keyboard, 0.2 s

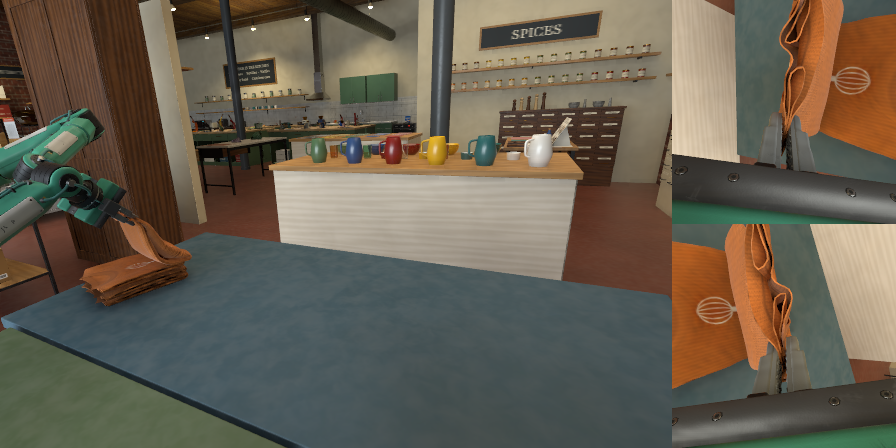R -565 250 916, 23 66 72, 47 -72 51, 6. L -662 250 999, 68 66 30, -46 72 -52, 6. Base. Camera 459, -2 30 95, 100 5 0

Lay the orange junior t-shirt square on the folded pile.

R> a8 f10 s7 i1 l1 x2 L> a7 f10 s8 i1 l1 x2
